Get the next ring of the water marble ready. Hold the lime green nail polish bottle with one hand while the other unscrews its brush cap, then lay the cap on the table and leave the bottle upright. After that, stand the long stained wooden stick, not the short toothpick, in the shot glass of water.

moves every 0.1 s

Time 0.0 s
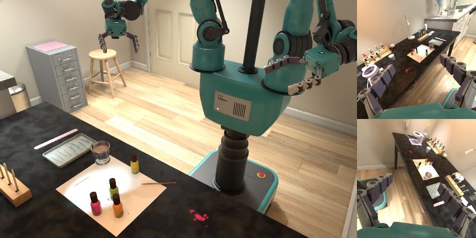C532 R444585511529549418409488461116e503492556 L568574420408534480477497597116e607485502

R501498500 L501499500
R501500501 L501501501
R501506501e500507500 L501506501e500507499
R501514501e500516500 L501514501e500516500
R501523500e499524500 L501523500e500524499
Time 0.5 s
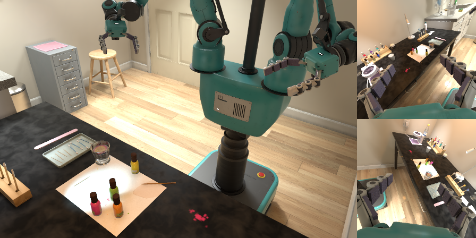C532 R444587512529549418409488461116e503493556 L568576420408534480477497597116e607487501

R501530500e497529500 L501530500e502528493
R501532500e496531500 L501532500e503529492
R501532500e496531500 L502533500e502529492
R501529501e499530500 L502529501e501529497
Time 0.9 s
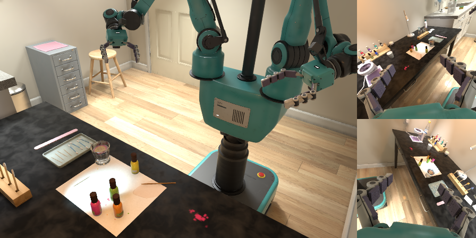C532 R444597511529549418409488461116e502502556 L568586420408534480477497597116e608495500

R501527501e500529500 L502528501e500529500
R501528501e500529500 L501528501e500529500
R501527501e500529500 L501528501e500529500
R501527500e500529500 L501527500e500529500
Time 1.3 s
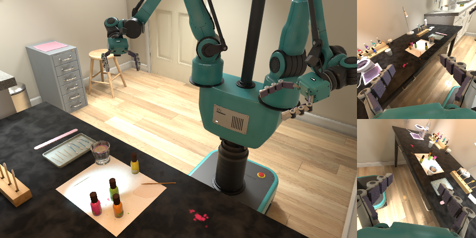C532 R444606512529549418409488461116e502511556 L568595420408534480477497597116e608504499

R501527500e501529500 L501527500e500529500
R501526500e501529500 L501527500e500529501
R501524501e503528500 L501525501e499529504
R501519501e505525499 L501519501e497527509
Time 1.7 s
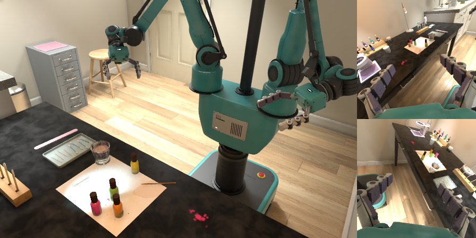C532 R444614511529549418409488461116e502520556 L568603420408534480478497597116e608513500

Re505517499 L501511501e497519509
hold
hold
hold
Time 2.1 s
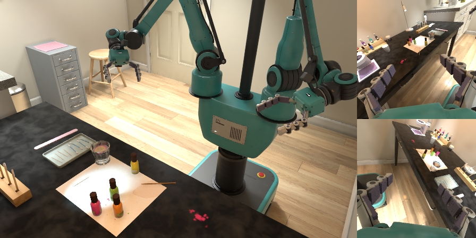C532 R444617512529549418409488461116e503524556 L568607420408535480478497597116e607518503

hold
R501500493500499500494 L495499499499501498493
R501501483500498500487 L486499497499503495486
R501504466501496499500 L471500493498506490500
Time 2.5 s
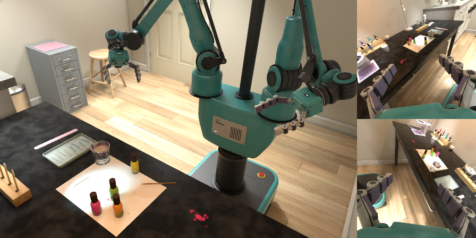C532 R444618509530549418409488460111e503524555 L566607419409537481479498598103e607518503

R501506450501493499481 L457500490497509485484
R501508438501492499500 L446500487496511481500
R501509431501491499494 L440499486495513479493
R502509428501491499500 L437499486495513478500
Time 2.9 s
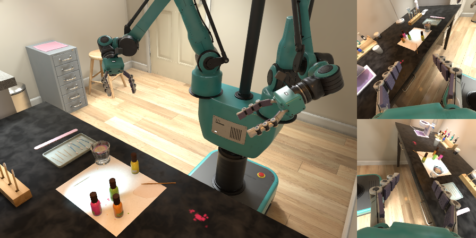C532 R444620493536549421412490453090e498526549 L552607416415551489489504599088e608518508

R502509426501491499494 L436498486495513478494
R502509426501491499500 L436498486495514478500
R502509426501491498494 L435498485495514478493
R501510426501490498500 L435498485495514478500
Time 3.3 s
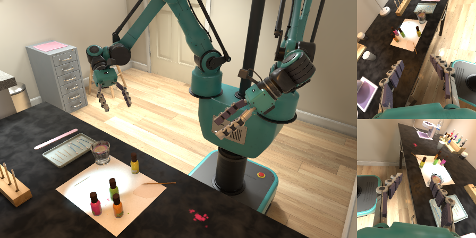C532 R444624468546550427418493443078e492530540 L530608411431572498508510599074e609518502

R501512425501490498494 L435498485495513478494
R501515425501491499500 L435498485494513478500
R502518426501491499494 L435498485494513478493
R502520426501491499500 L435498485495514479500
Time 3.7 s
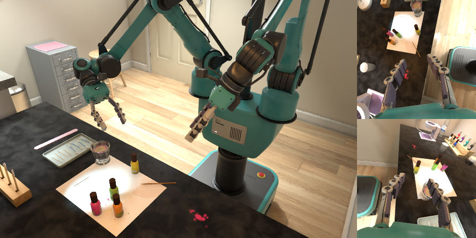C532 R443629445555550433424495435065e485538527 L510608406450587503525511596060e601519489

R501521426501491499493 L436498484495514479494
R501522425501491498500 L436499484495514479500
R501522425501491498494 L436499484495513478493
R501522426501491498500 L436499485495513478500
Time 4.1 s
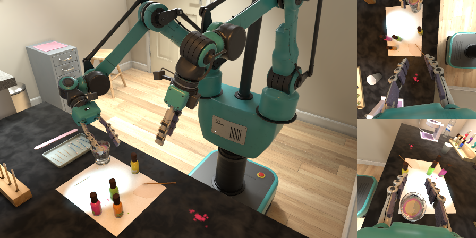C532 R443636422562550440432498427051e478551514 L490608401472596504541508591047e584524475

R501522427501491499494 L437498485495513478494
R502520434501492499500 L441498486495513480500
R502517444501493499500 L448498488496511482495
R502511461500495499497 L462499492497508487500
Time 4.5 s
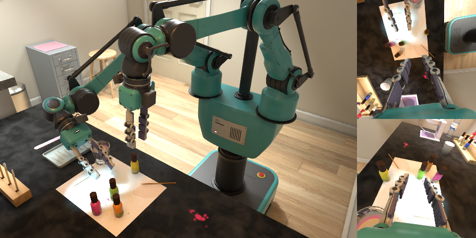C532 R442643402568550447439500421042e474569501 L471607397494600502554502584035e563539463

R502506477 L477499495498505492500
L489499498498503496500
R502499496
hold
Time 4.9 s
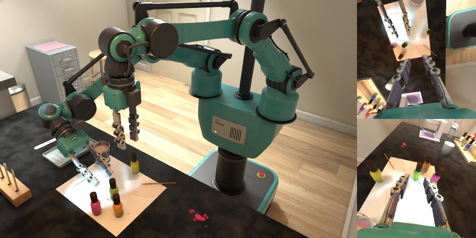C532 R443644399569550448440500420041e473576497 L467607396500600500557500582035e554548460

hold
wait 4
R502497500 L502497500
R502496501 L503496500
hold
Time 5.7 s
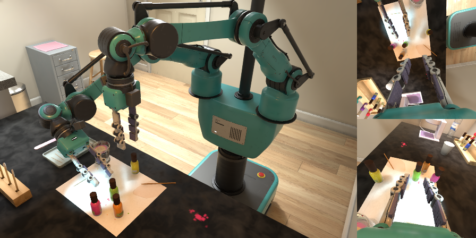C532 R443644398569550448440500420041e473576497 L467607396500600500557500582035e554548460

hold
hold
R501498500
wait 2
R504501498 L501499500500512500500
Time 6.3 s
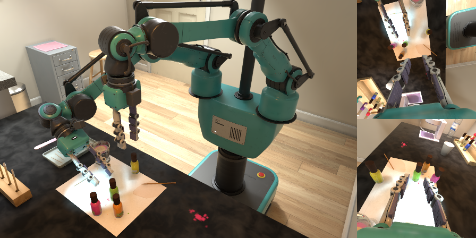C532 R443644398569550448440500420041e473575497 L467607396500600500557501582035e554548460

R507504495 L501499500500525500500
R513511491 L501499500500545500500
R518516487 L502498500500560500500
R521520484 L502498501500571500500
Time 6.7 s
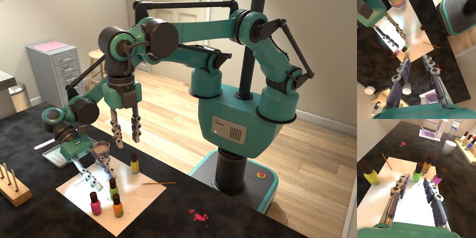C532 R446648395569550448440500420041e474577496 L467607396500600500588500548035e554548460

R522520483 L502498501500576500500
R520517485 L501498501500578500500
R516513489 L501498500500576500500
R511507493 L501498500500567500500
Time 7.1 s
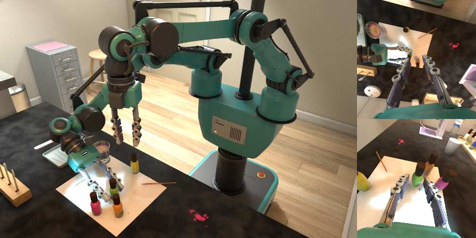C532 R452653391569550448440500420041e476579493 L467607396500600500595500470035e554548460

L501498500500554500500
L502499501500535500500
L502499501500519500500
hold
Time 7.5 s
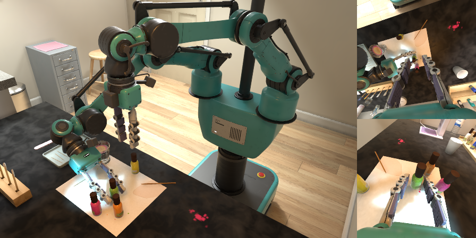C532 R453654390569550448440500420041e476580492 L467607396500600500577500436035e554548460

R501499501500500501460
R501499501500500501460 L501498500
R501498501500500500460
R501498500
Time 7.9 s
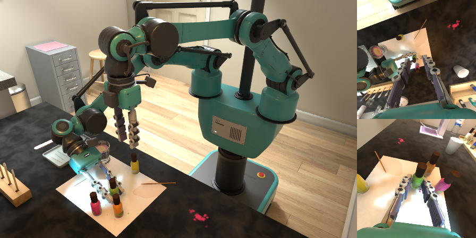C532 R453654390569550448440500420025e476579492 L467607396500600500576500435035e554548460

R501498500500500500472
hold
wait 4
R503492501 L501498501500511500500
R506484503 L501498501500524500500
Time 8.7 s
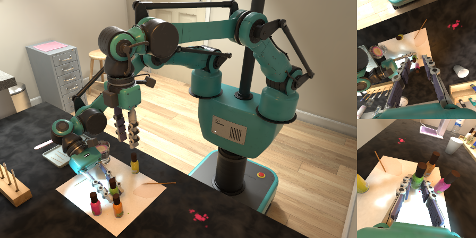C532 R453654390569550448440500420024e477579492 L467607396500600500575500434035e554549460

R517469509 L501498501500542500500
R527457515 L502498500500557500500
R534448518 L502498500500567500500
R535446518 L502498500499572501500
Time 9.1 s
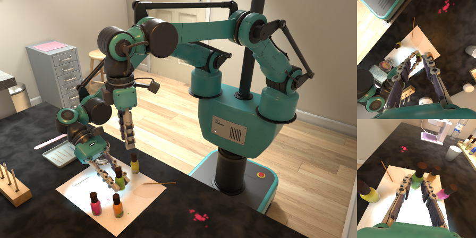C532 R459644393569550447439499420024e481566495 L467607396500600500533500406035e554549460

R527455514 L502499500499574501500
R518467509 L501499500500574501500
R509480504 L501499501500574500500
L501499500500574500500
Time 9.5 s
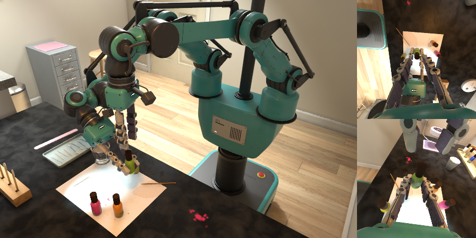C532 R465632397569550448440499420024e486555499 L467607396500600500458500409035e554549460

L501498501499574500500
R501497501 L501498501499575500500
L501498501499575500500
L501498501500575500500
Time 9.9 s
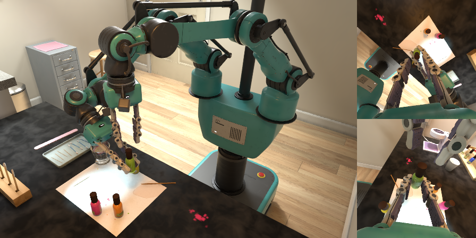C532 R466631397569550448440500420024e487555499 L467607396500600500406500466035e554548460

L501498500500574500500
L502498500500573500500
L502498500500564500500
L502499500500551500500
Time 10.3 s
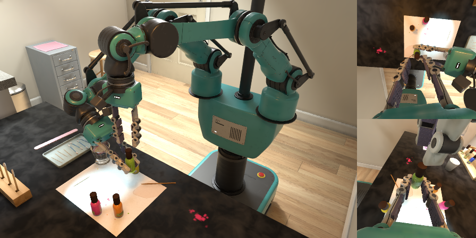C532 R466631397569550448440500420024e487555500 L467607396500600500406500533035e554549460

L501499501500533500500
hold
L501498501
hold
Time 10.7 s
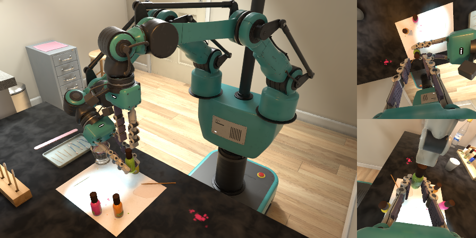C532 R466631397569550448440500420024e487555500 L467607396500600500423500564035e554549460

hold
hold
L501502500
L501507500500500500496
L501516500
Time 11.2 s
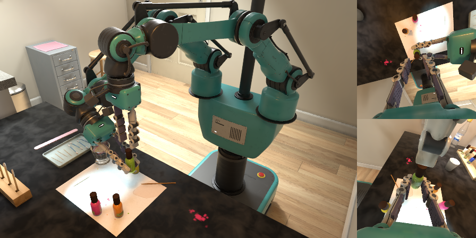C532 R466631397569550448440500420024e487555500 L467608396500600500424500565035e554549460

L501523500500500500495
L501527501
L501526501
L501519501
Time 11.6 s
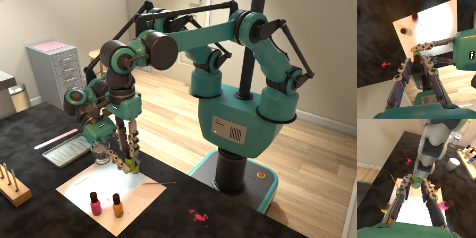C532 R466631397569550448440500420024e487555500 L467616396500600500424500565030e554549460

L501511500
hold
hold
hold
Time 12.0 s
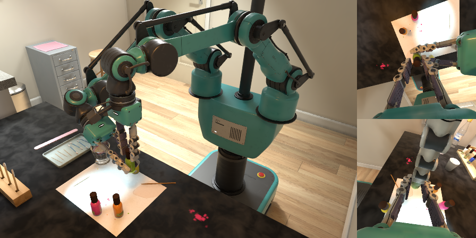C532 R466631397569550448440500420024e487555500 L467619396500600500424500565030e553549460

L501499501500500501470
hold
hold
hold
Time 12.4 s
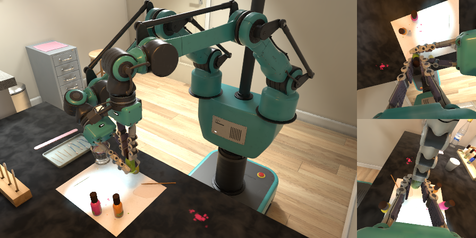C532 R466631397569550448440500420024e487555499 L467619396500600500424500565017e554549460

hold
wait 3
L502498500500489500500
L502498500500475500500
L502498500500455500500
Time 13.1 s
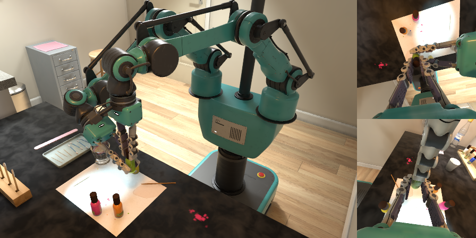C532 R466631397569550448440500420024e487555499 L467619396499600500422499562017e554548460

L501498500500439500500
L501498500500429500500
L501498500500424500500
L502498500500422500500
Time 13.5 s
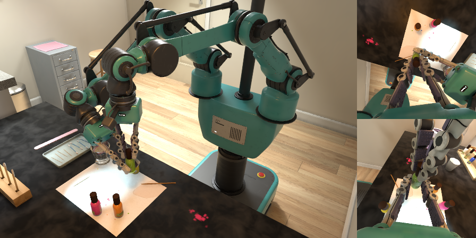C532 R466631397569550448440500420024e487555499 L467619396499600500400499506017e554548460

R501499501 L502498500500421500500
L502498500500421500500
L502498500500421500500
L502498500500421500500
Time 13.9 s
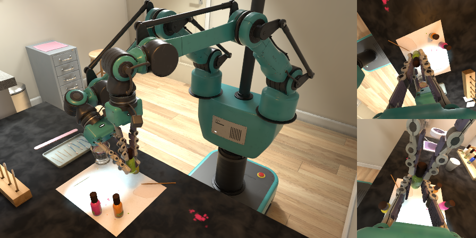C532 R466631397569550448440499420024e487555499 L467619396500600500436500423017e554548460

L501498500500421500500
L502498500500421500500
L502498500500421500500
L502498500500421500500
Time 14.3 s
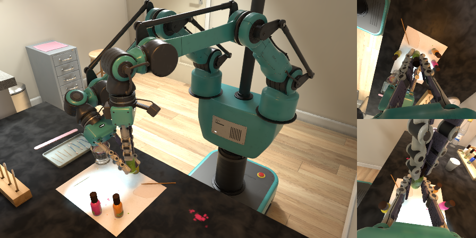C532 R466632397569550448440499420024e487555499 L467619396500600500514500401017e553549460

L502498500500421500500
R500499501 L502498500500421500500
L501498500500421500500
L501498500500421500500
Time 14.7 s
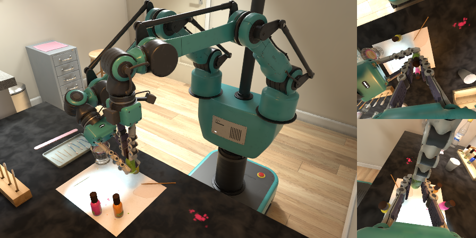C532 R466632397569550448440499420024e487555499 L467619396500600500582500443017e553549460

L502498500500421500500
L502498500500421500500
L502498500500421500500
L502498500500421500500
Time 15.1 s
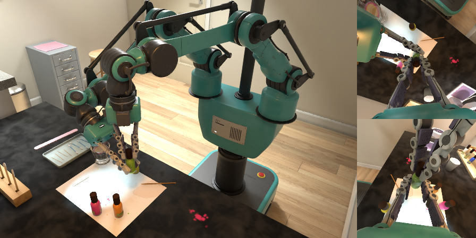C532 R466632397569550448440499420024e487555499 L467619396500600500597500523017e553549460

L502498500500421500500
L502498500499421500500
L502498500499421500500
L501498500500421500500
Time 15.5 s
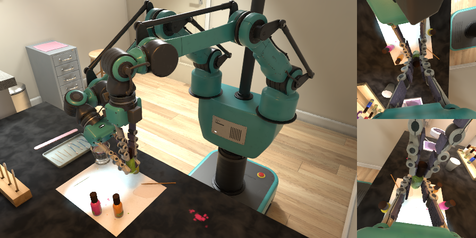C532 R466632397569550448440500420024e487555499 L467619396500600500557500582017e554549460

L501498500500423500500
R501499501 L501498500500432500500
L502498500500446500512
R501499501 L502498500499465500500
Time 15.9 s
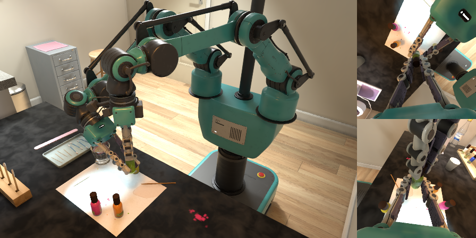C532 R466632397569550448440500420024e487555499 L467619396500600501476499597017e554549460

L502498500499481500500
hold
R501498500 L501498501500497500500
hold
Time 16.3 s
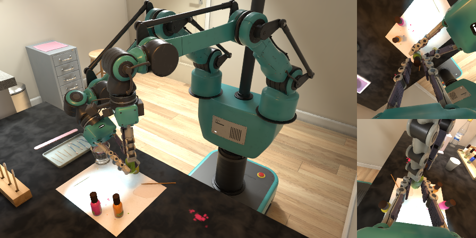C532 R466632397569550448440500420024e486555499 L467619396500600500461500592029e554548460

hold
hold
L501499501500512500500
L501499501500525500500
L501499501500544500500
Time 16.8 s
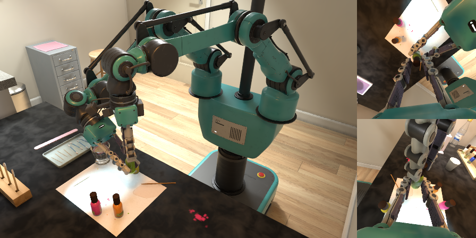C532 R466632397569550448440500420024e486555499 L467619396500600500469500595029e554549460

L501498500500559500500
L501498500500570500500
L501498500500575500500
L501498500500577500500
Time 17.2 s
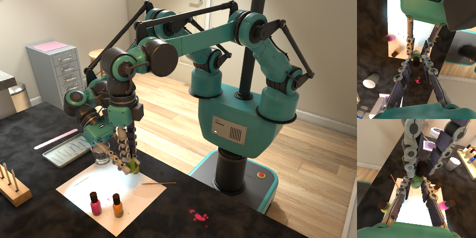C532 R466632397569550448440500420024e486555499 L467619396500600500534500594029e553549460

L501498500500578500500
L501498501500578500500
L501499501500578500500
L501499501500578500500
